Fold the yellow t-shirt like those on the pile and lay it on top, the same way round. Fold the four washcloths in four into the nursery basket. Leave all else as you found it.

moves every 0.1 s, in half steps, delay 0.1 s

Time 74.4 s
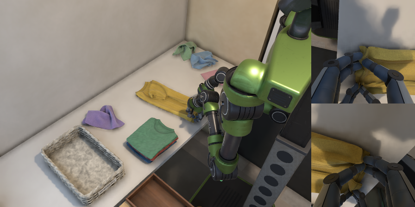C546 R574805539498599488598500482000t500496641i512508644m488506644e664771500 L559805518508599513417500555000t500506641i512491645m488492644e578773418

Rt500520488m500483491 L499504502
hold
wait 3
R499498502 L497498500
R496490502 L496490502
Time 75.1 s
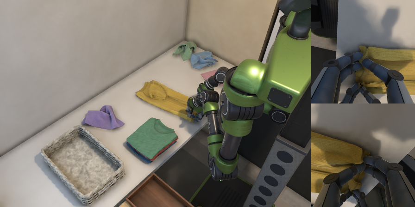C546 R573805539498599488598500482000t500496641i512508644m488506644e663771500 L559805518508599513417499555000t500506641i512491645m488492644e578773419

R495478504 L493478503
R491464506 L492464504
R490452508 L489454505
R489446509 L487446508
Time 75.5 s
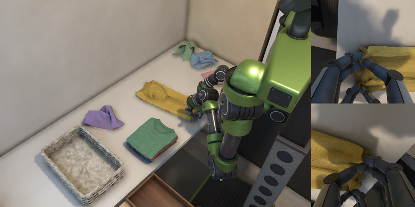C546 R572801540498599488598500482000t500496641i512508644m488506644e662772501 L558801519508599513417500555000t500505641i512492644m488492644e577773420

R486446510 L484444508m500518491
R485446511 L483446510
R481450513 L480450511
R478454514 L479454512
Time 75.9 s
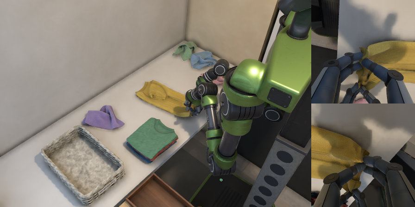C546 R570793542498599488598500482000t500496641i512508644m488506644e657773504 L556793520508599513417500555000t500505641i512492644m488492644e577773424

R476456517 L474456516
R472456519 L472456519
R468456521 L466456520
R464456524 L462456522
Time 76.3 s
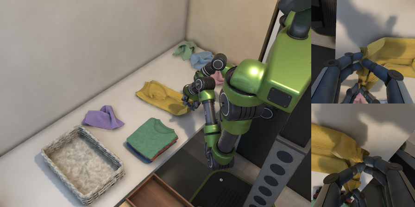C546 R566786544498599488598500482000t500496641i512508644m488506644e650773508 L552786523508599513417500555000t500505641i512492644m488492644e576773431

R460458526 L460458526
R459460527 L457460526
R456464528 L456464528
R455468529502498501500 L456468528
